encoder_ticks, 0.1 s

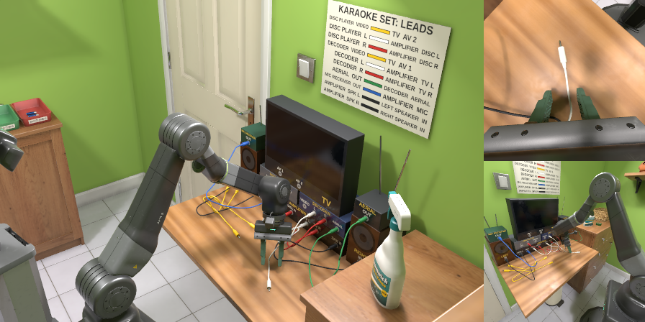R joints 9 45 82 -15 70 -35, 513 -188 832, -31 -20 -93, -55 84 0, 40. Torso joints 365. Base. Camera -393 -850 1822, 66 57 -49, 65 -76 -1
2147,2561,2983,1875,2843,1654,40,365,0,0,2048

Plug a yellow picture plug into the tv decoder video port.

2160,2497,2992,1922,2833,1614,40,365,0,0,2048
